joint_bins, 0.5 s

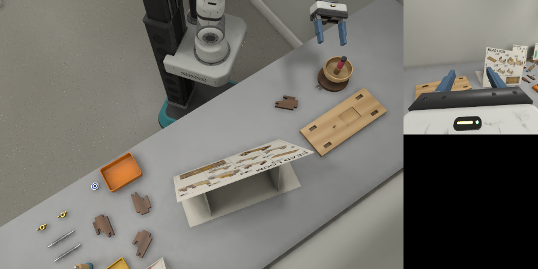R joints -19 2 120 -83 80 -79, 511 -77 1158, 39 -90 -19, -85 -43 31, 74. Torso joints 391. Camera 422 -853 2078, -19 33 -93, 93 36 -6

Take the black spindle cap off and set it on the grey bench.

122 112 145 143 67 128 103 128
